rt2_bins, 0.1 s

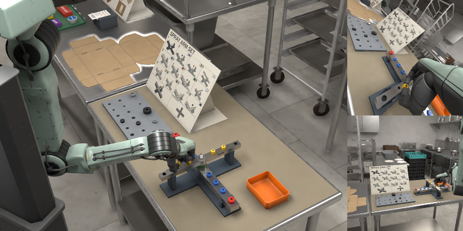R 358 -255 114, 7 0 -100, 100 0 7, 2, tips 22 41 128, 24 70 130, 8 54 76, -14 52 67. Base. Camera -636 -864 1265, 66 42 -62, 50 -86 -4

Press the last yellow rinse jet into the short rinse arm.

0 129 130 126 128 128 128 255 128 128 128 128 128 128 128 128 128 128 128 128 128 128 128
